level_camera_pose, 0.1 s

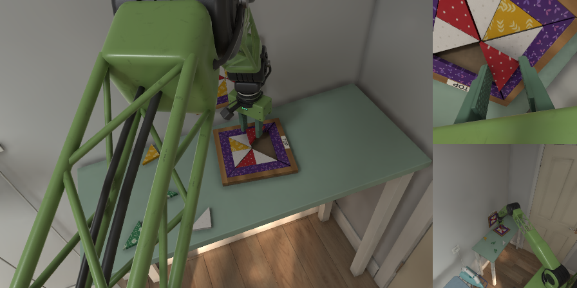R 16 722 694, 0 100 0, -80 0 60, 40. Base. Camera 759, -9 74 67, 99 12 0
R504680424500600500420500560040 B500500500

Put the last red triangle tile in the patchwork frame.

R506682424500600500421500561030
